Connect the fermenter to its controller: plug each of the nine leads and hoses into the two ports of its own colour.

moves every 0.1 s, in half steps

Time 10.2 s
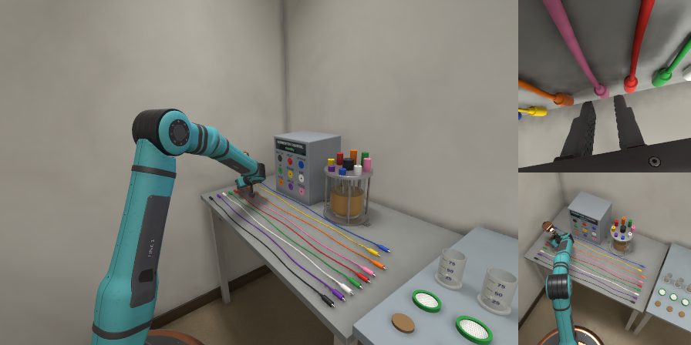C518 R464620555456556571415500447022

R496520501
R498514501
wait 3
R499496498500500500478
hold
hold
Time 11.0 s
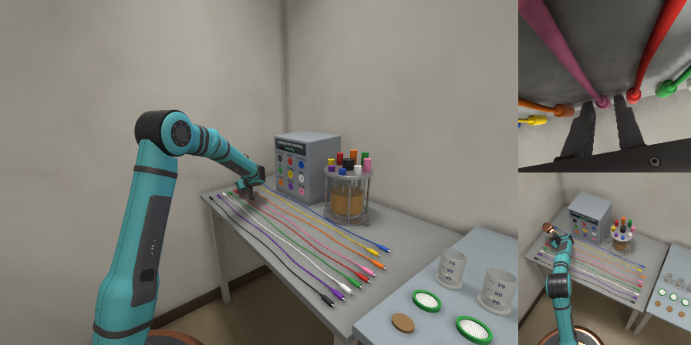C518 R464622556456556571415500447022

hold
hold
hold
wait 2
R492476494
R484456488
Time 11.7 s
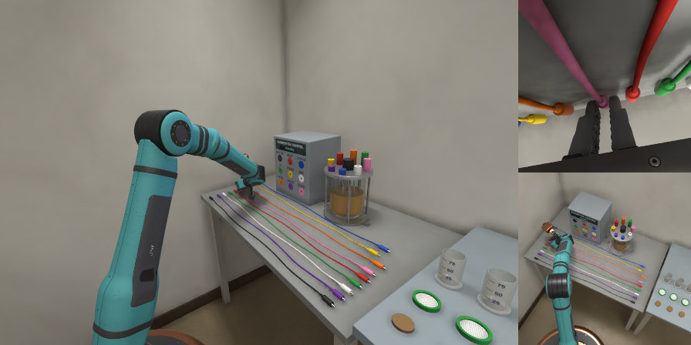C518 R463621555456556571415500447012

R481432477496504499500
R485426469489510499500
R501438460481518499500
R516456456474524497500
R527474450470528496500
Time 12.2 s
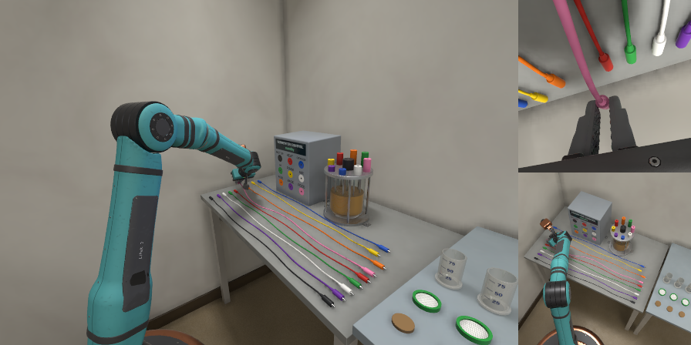C518 R463608548465565567409494458012

R531480451469530494500
R535482450471532494500
R537484449471536494500
R539484449475538493500
R539486449477538492500
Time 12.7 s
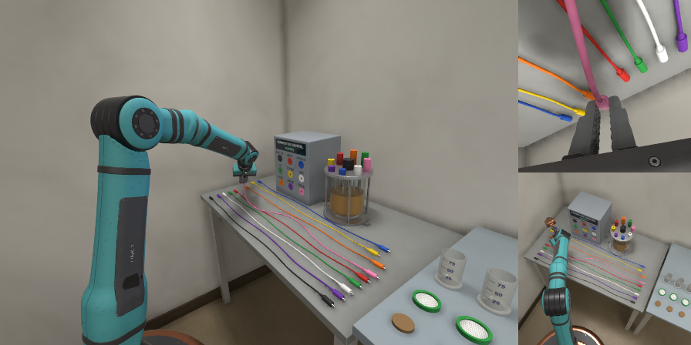C518 R470606538482579559402491482012

R540486451480540489500
R542486450482540489500
R544486452485542486500
R546486451490542486500
R548490450494542485500
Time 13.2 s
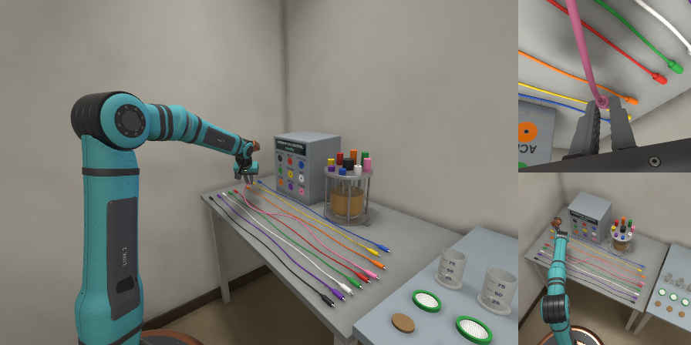C518 R481603526508586550402500517012

R550490452495542485500
R552492451499542482500
R552492451501544481500
R554494451505542482500
R558494450509542483500
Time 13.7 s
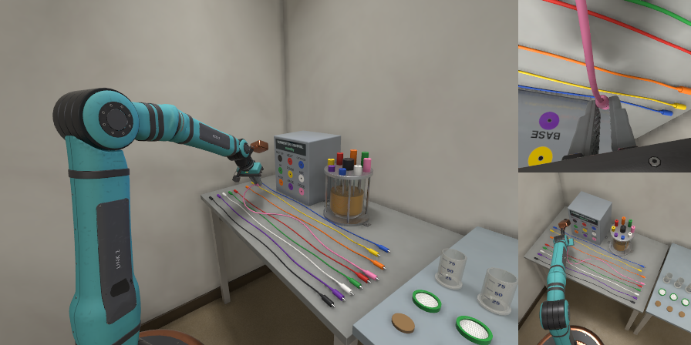C518 R493602515535583543413511548012

R563498450513540481500
R564500450517538480500
R566500449522536481500
R568502449524534483500
R575506449527532486500
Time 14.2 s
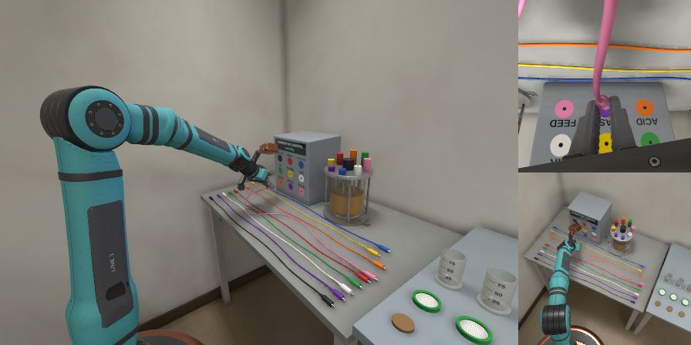C518 R508602504557571542432512573012

R577510450530530487500
R577514458530526489500
R574516468526520490500
R569518488519514492500
R564518504512508497500
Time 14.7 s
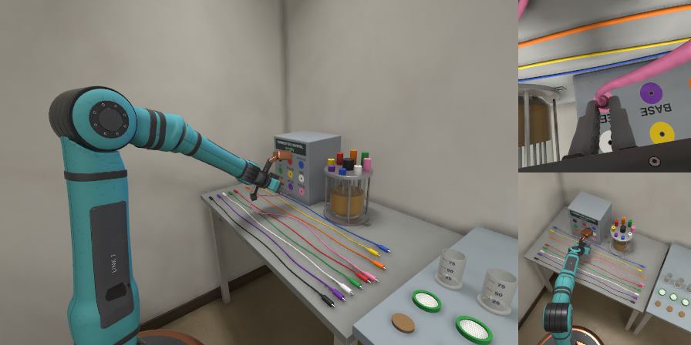C518 R523606497568558544445502584012

R555516517506504498500
R544512521
R527506515
hold
hold
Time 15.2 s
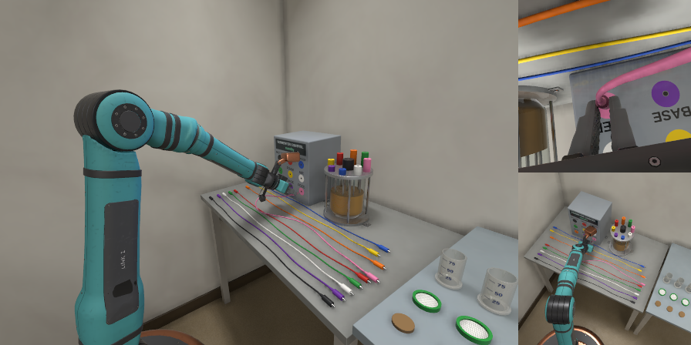C518 R532609501570557544447500585012

hold
hold
hold
R502498499502502499500
R504498501
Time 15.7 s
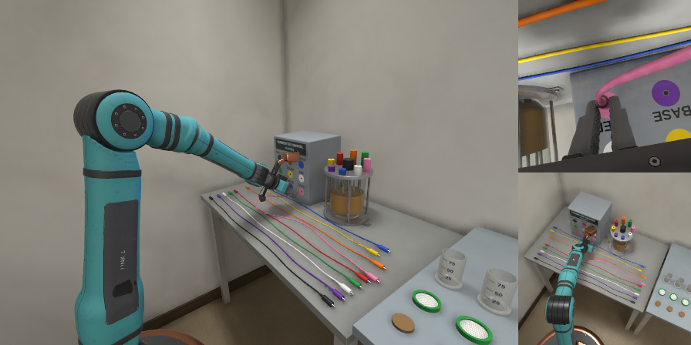C518 R533609501570557544447500585012

R509498503
R512498505
R512496507
R512496507
R513496509497500497500
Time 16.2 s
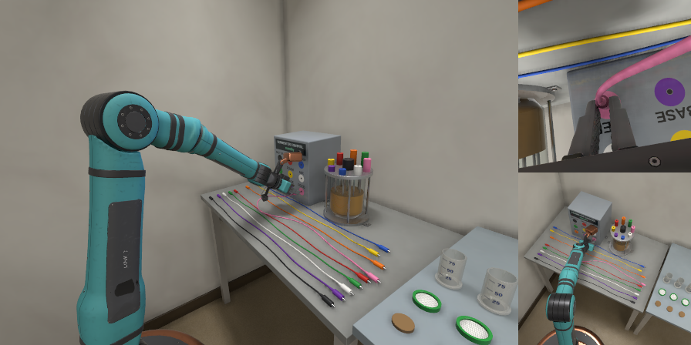C518 R536609502570556544447500585012

R513496509494500493500
R513496509489500491500
R515496510483500486500
R515496510478500483500
R518496511478500481500
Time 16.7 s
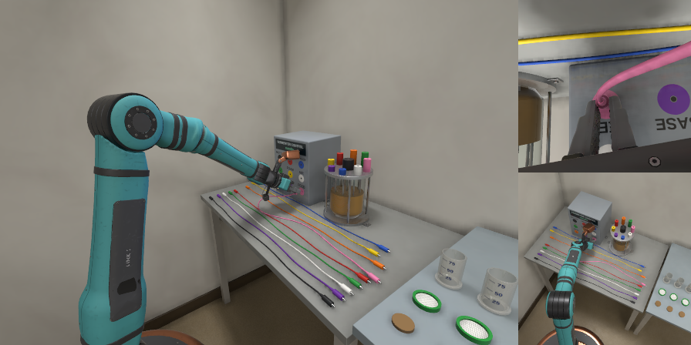C518 R537609503575556536448515584012

hold
R515496510495498491500
hold
hold
hold
hold
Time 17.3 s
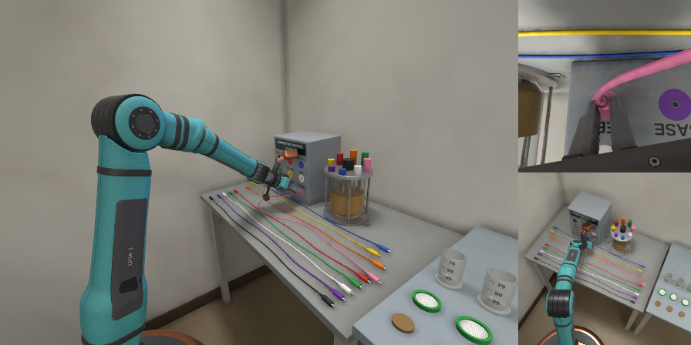C518 R537609504576556533449521583012

hold
R517496508511498501500
R519496509519498507500
R519496509526500511500
R517496508529500512500
R517496508523500508500
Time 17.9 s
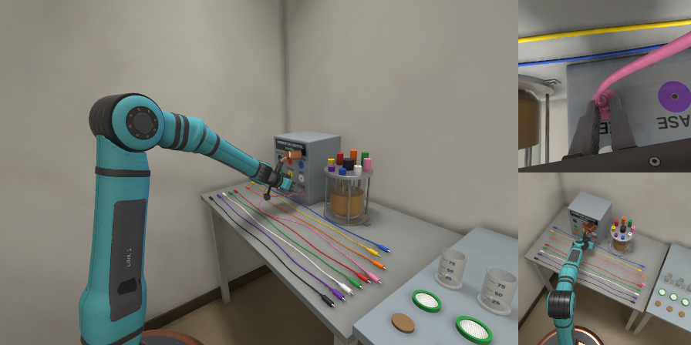C518 R538609504572557540447507585012

R515496508516500504500
R509496503
R502496501
R497496497502500499500
R492496494
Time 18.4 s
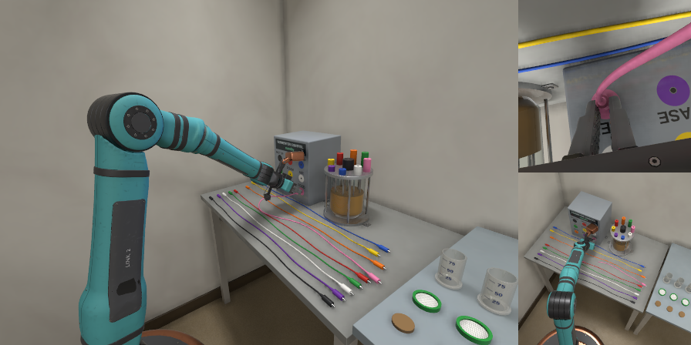C518 R538609504570556543447501585012

R491496492
hold
hold
R496496495
R501496498501502502510
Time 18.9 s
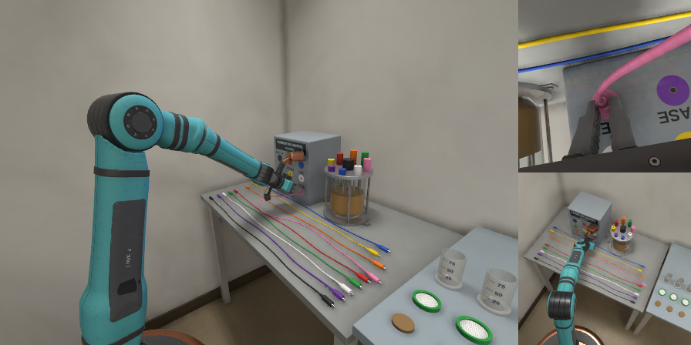C518 R538609504570556544447500585012

hold
hold
hold
hold
hold
R485482492
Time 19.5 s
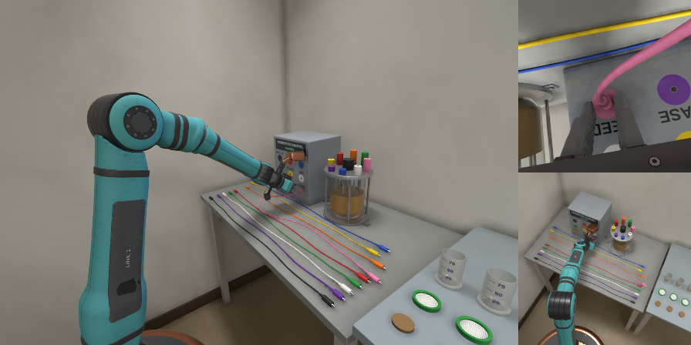C518 R538609504570556543448500585022

R470466484498498501500
R446452480494494502500
R430452487487490504500
R418464503479484508500
R412478520474476510500
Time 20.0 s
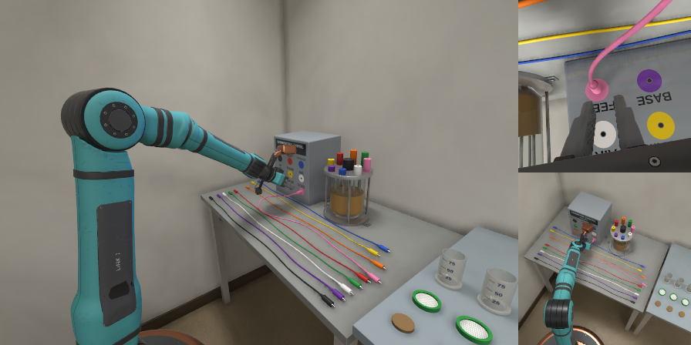C518 R526601502567561543443504582022

R411492530470470513500
R410496533471466515500
R412496532475464516500
R415498529478462517500
R419498530482460518500
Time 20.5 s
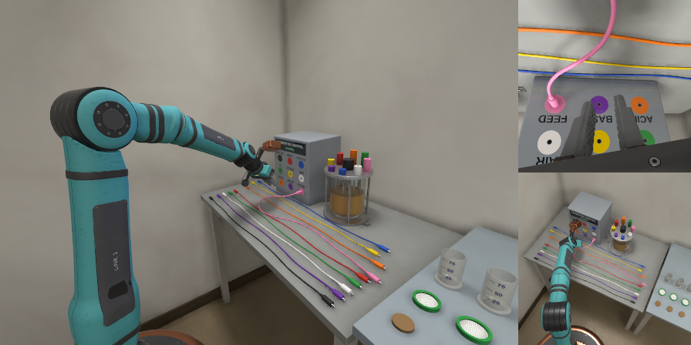C518 R507600509548576543424513563022

R421500529487458519500
R421502529491456517500
R422502527494456516500
R426502526497456518500
R428502525501456516500
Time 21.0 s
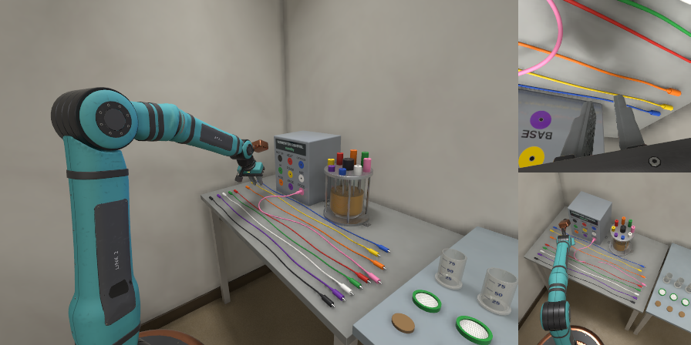C518 R491601516525584548407507537022

R428504525505456515500
R428504525508456514500
R430506525512456513500
R432506524514458513500
R434506524517458509500
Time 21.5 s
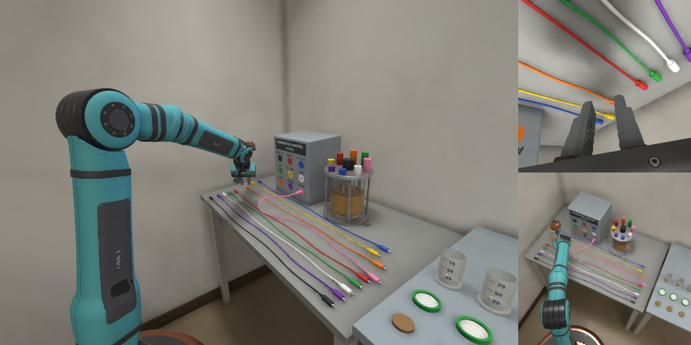C518 R473603523496582557400495500022

R434506524521460508500
R434506524525460507500
R434508524527462507500
R434508524528464504500
R435508521530466504500
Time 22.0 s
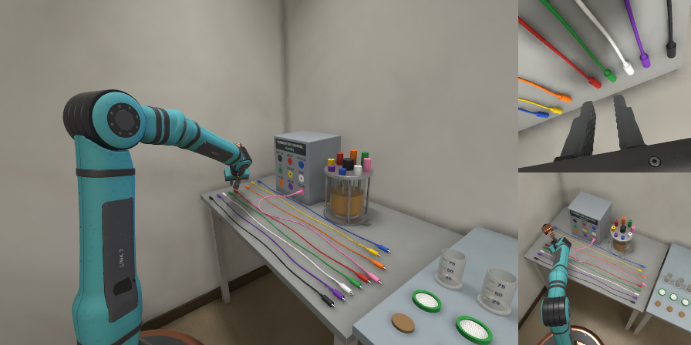C518 R460604528475572565404493472022

R441508519530470504500
R449508519528474502500
R461520518520482503500
R472526517513488500500
R484522511
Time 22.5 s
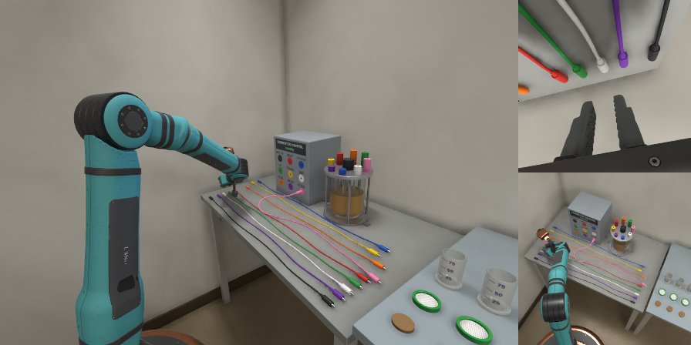C518 R448608534460557572412500452022

hold
hold
R497496497
hold
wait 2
R492512509500496500500
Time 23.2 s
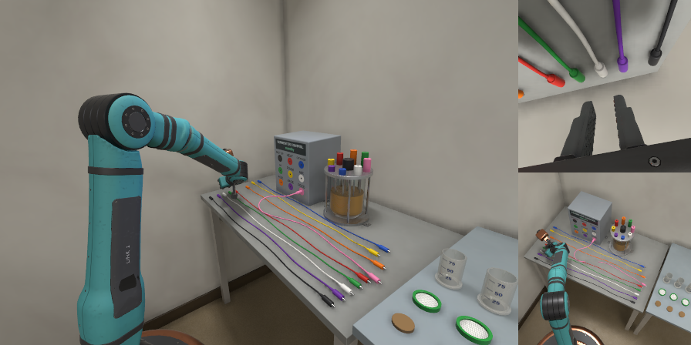C518 R447610535460556572413500451022

R487528519500494500500
R483540526500492500500
R482540524500492500500
R486532517
R491526511502496501500
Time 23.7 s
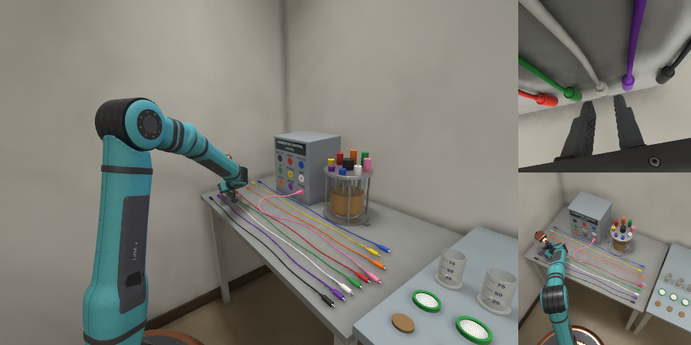C518 R444619540456556570416500446022

R495522506
R497520503
R496514501500500500500
hold
hold
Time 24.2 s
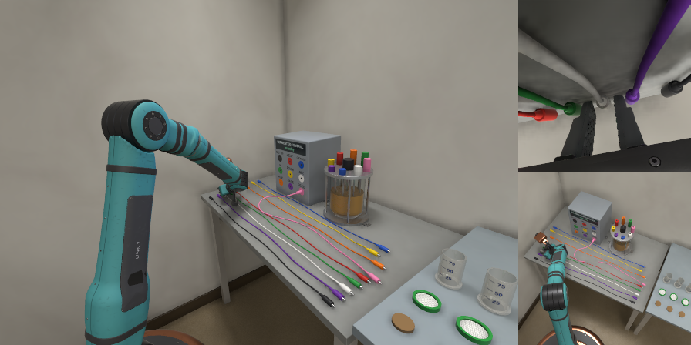C518 R443622541455556570416500446022

hold
R499496498500500500478
hold
hold
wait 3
R495478504
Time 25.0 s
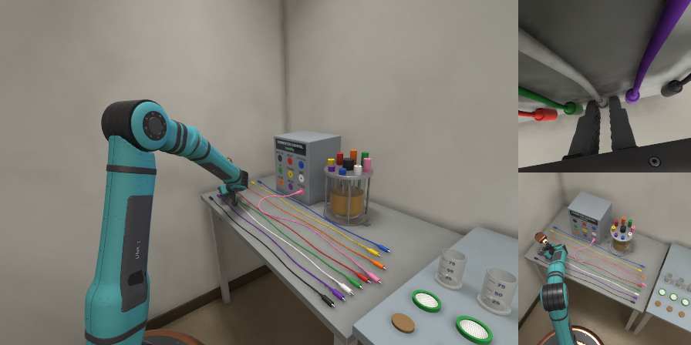C518 R443622541455556570416500446012

R490454509
R488426516499502498500
R492410517498506499500
R510402507494514500500
R531404493487524500500
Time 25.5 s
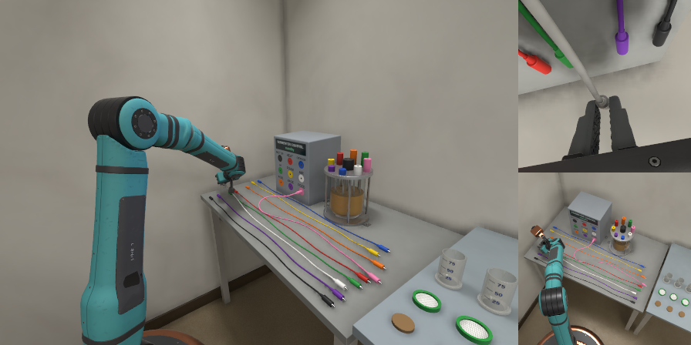C518 R443606544459558570413498450012

R553418476485532498500
R566436462482538497500
R572452456482540497500
R574460453482542495500
R574464455484542494500
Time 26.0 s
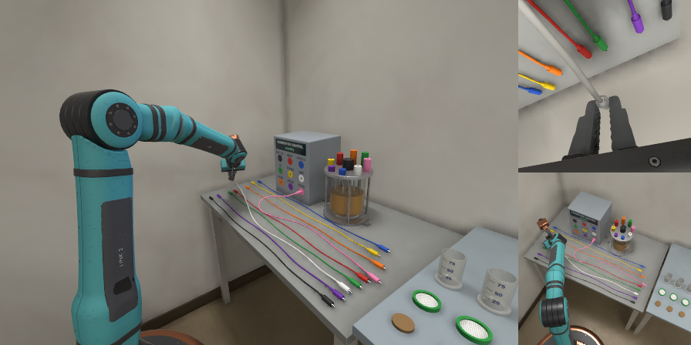C518 R458593535480568570403495478012

R576466455486544494500
R576470455490544493500
R574474453491544492500
R573476451493544492500
R574478453495546491500
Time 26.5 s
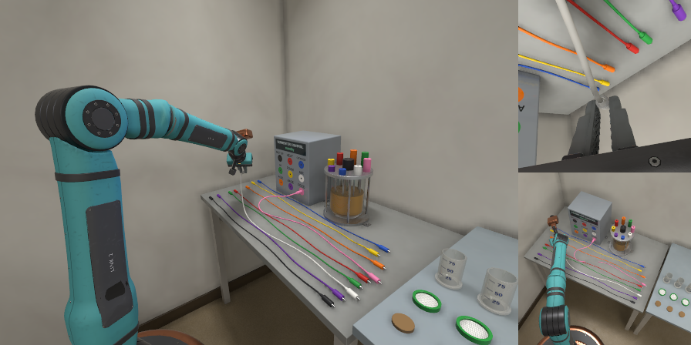C518 R475588525507574567401498512012

R576482453497546490500
R576484453500546492500
R575488451503544491500
R577492448505544490500
R577496448505544490500
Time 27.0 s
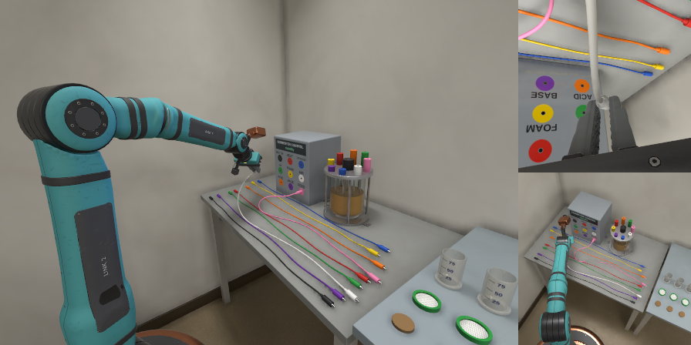C518 R492585514534572561411504546012

R578498448507544490500
R580502447509544489500
R582506445511544488500
R584510444514542490500
R586516444516540491500
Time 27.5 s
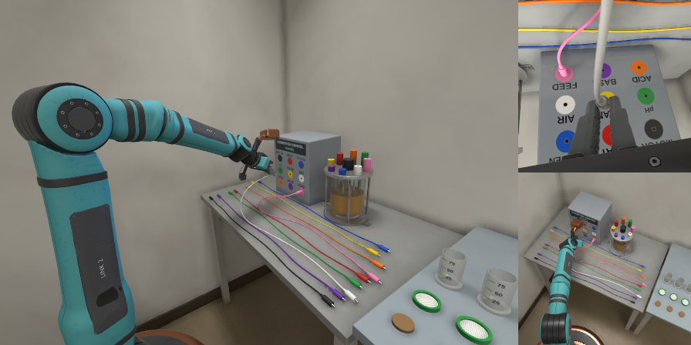C518 R511586503558563551431504573012

R583520450514536492500
R579522464513530494500
R573524485509522495500
R565522502505514496500
R556518513
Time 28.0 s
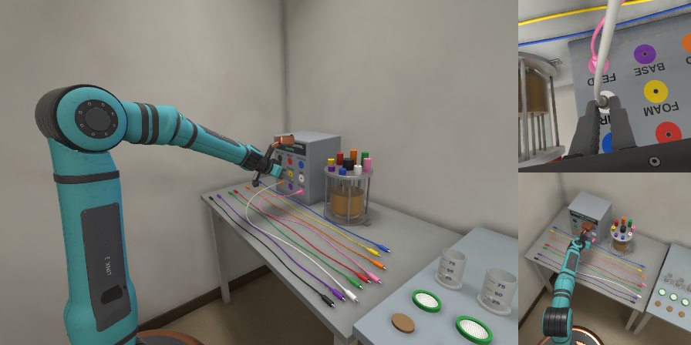C518 R526590498569557545446500584012

R543516519
R527508513
hold
hold
R498496499
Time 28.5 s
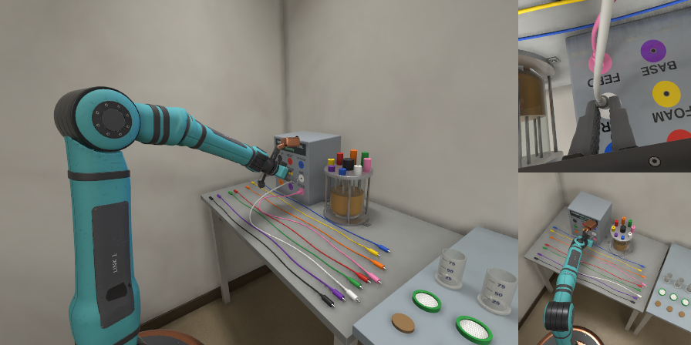C518 R532593500570557544446500584012

hold
hold
hold
hold
hold
R504496499500502500500
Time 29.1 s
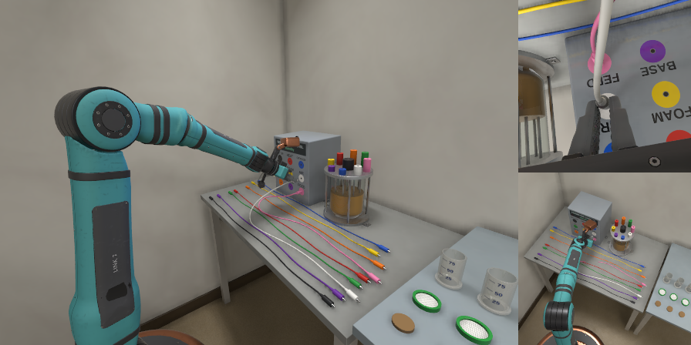C518 R532593500570557544446500584012

R507496502
R512496505
R512496507
R512496507
R512496507
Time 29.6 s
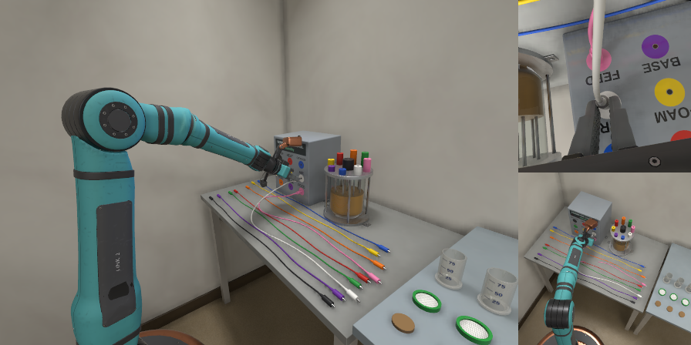C518 R535593502570557543447500585012

R512498507499500496500
R513496509494500493500
R515496508488500489500
R517496509483500486500
R518496511480500483500
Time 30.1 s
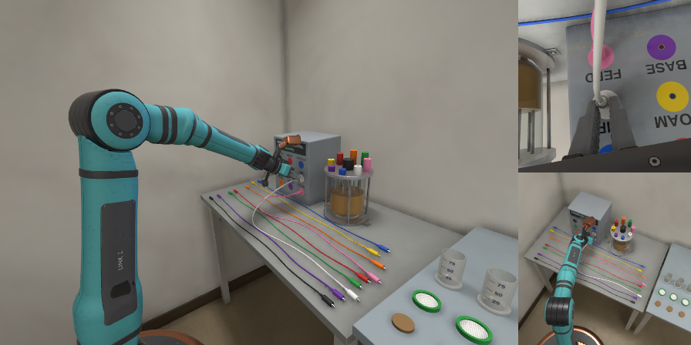C518 R537593503573557538447510584012

R518496511480500483500
R518496511487500485500
hold
hold
hold
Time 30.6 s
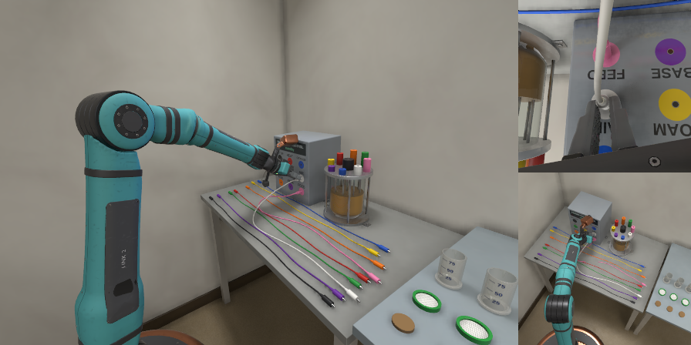C518 R538593504576556533449521583012

hold
R516496506511500501500
R519496509519500507500
R521496508526500511500
R521496508527500513500
R519496509523500508500
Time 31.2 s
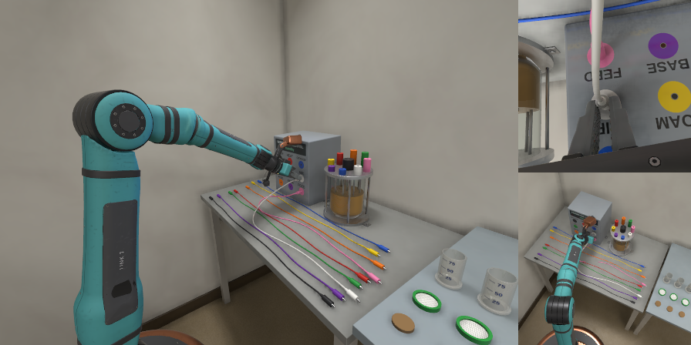C518 R538593504571557540447507585012

R517496508516500504500
R512496505
R504496501
R499496496
R494496493502500499500
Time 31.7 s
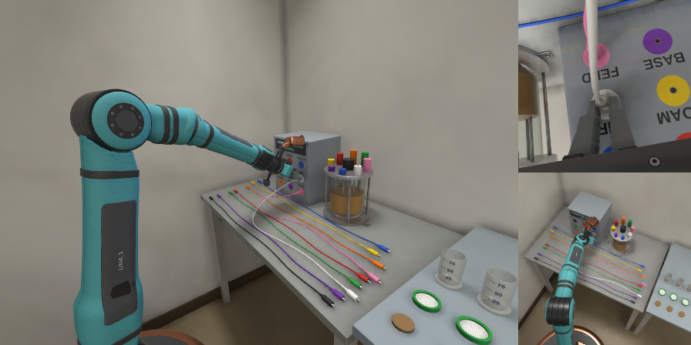C518 R538593504570557544447500585012

R494496493
hold
hold
R499496496
R501496498500502500510
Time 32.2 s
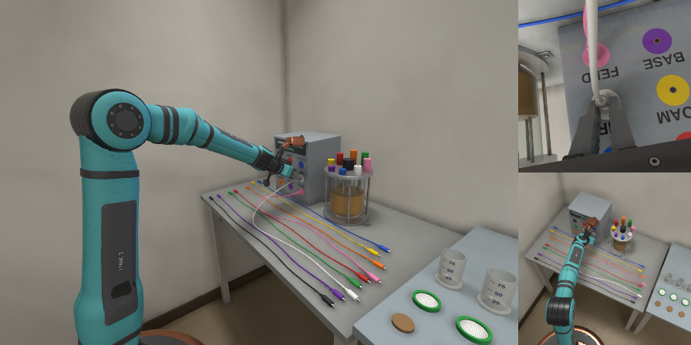C518 R538593504570556544447500585014

hold
hold
hold
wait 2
R487482491
R470466484498498501509
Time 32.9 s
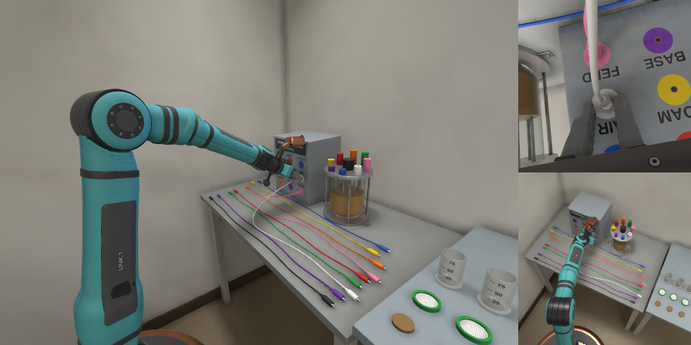C518 R538593504570557544447500585022

R446454487495494504500
R427456501491488505500
R417474529486478510500
R411490553483470511500
R415504571481462514500
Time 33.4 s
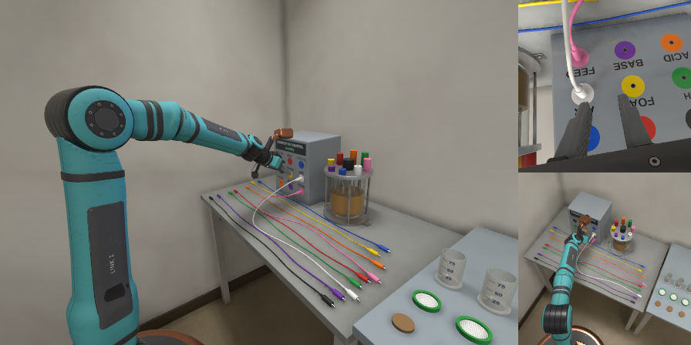C518 R523585507562563547438503578031

R416512577484460515500
R423514577487458514500
R427516578491456513500
R432518580495454512500
R437522583499454511500
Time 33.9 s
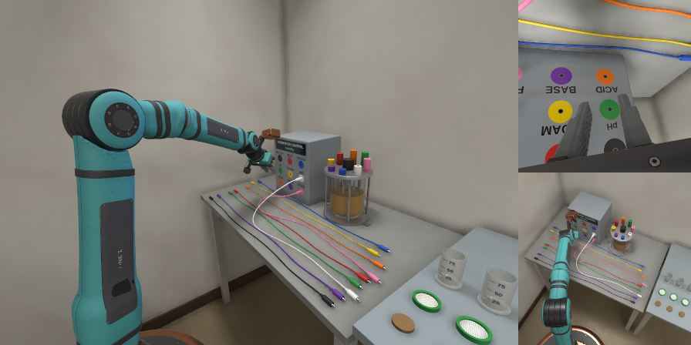C518 R506589525538574556416503554031

R442524586503454510500
R446528587507454508500
R451528589512454505500
R456530590516456504500
R461534593519456501500
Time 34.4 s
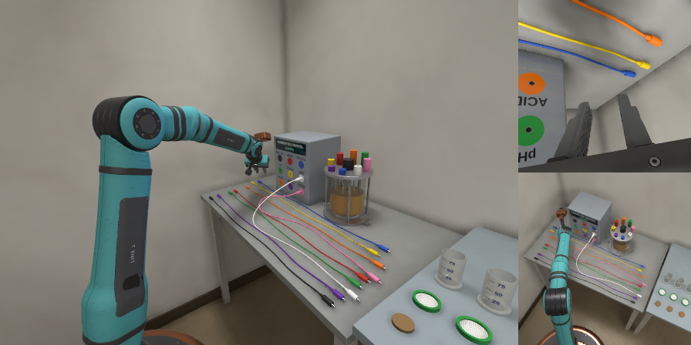C518 R494596545513572568402497521031

R465536594521458500500
R470538596524462497500
R477538592524466495500
R491538582522474496500
R504536572516480497500
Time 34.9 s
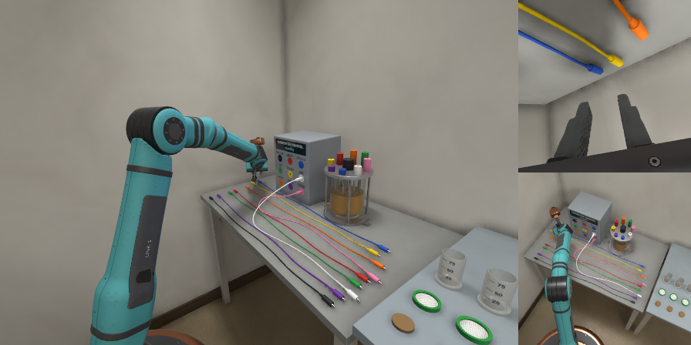C518 R488604566493560580400499492031

R516532556510488499500
R521524542
R517514522
R509504508502498499500
hold
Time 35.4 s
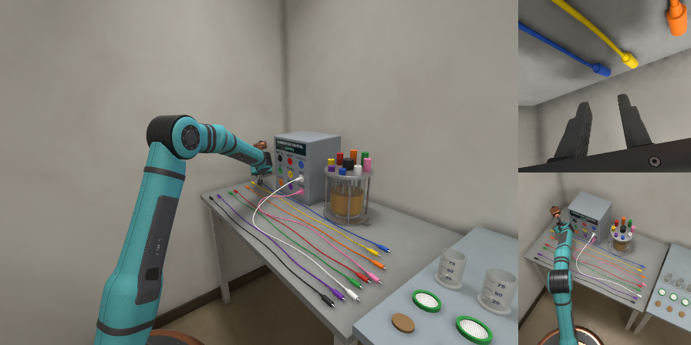C518 R492610575489557582401500487031

hold
hold
R495512512
R493526525500498500500
R491538534
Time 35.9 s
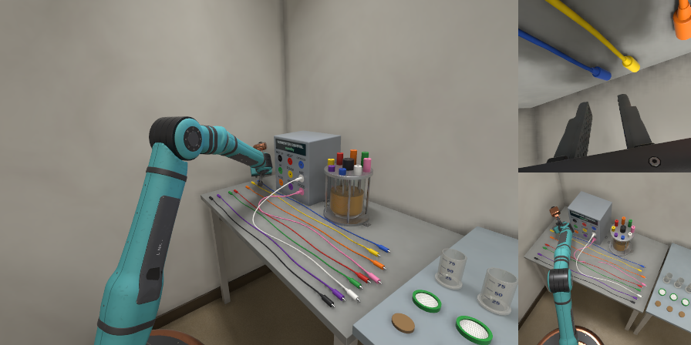C518 R491613578488556582401500486031

R493538533500496500500
R494530523
R496528514
R498524507
R497520503
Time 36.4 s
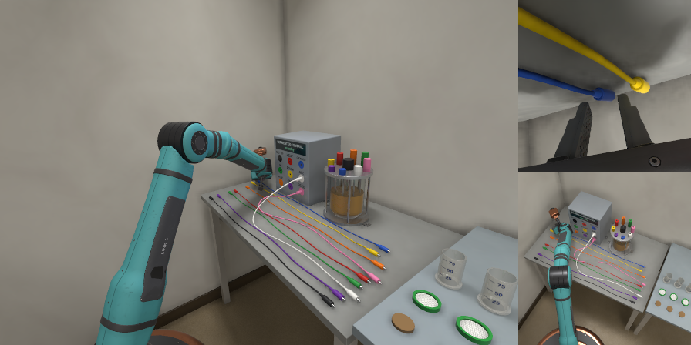C518 R490621583487556582401500484031

R498514501
hold
hold
hold
R498496499502500499469
hold
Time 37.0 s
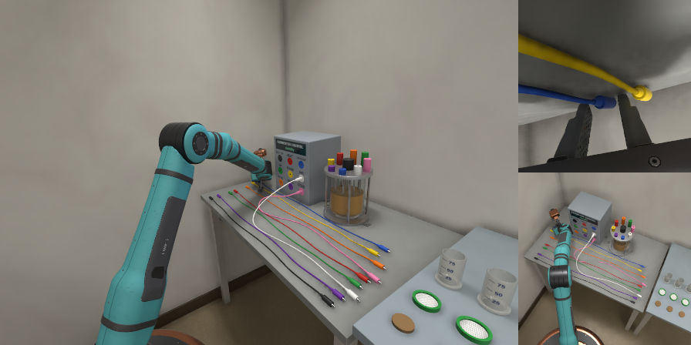C518 R490623583487556582401500484020

hold
hold
R499496498
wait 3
R492476494
R486454487
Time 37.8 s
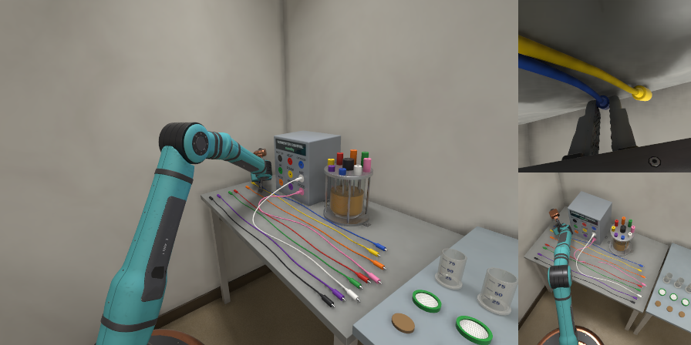C518 R490622583487556582401500484012

R481428477498502501500
R482416466496506501500
R491410447494512502500
R502408429492520502500
R516406412488526503500
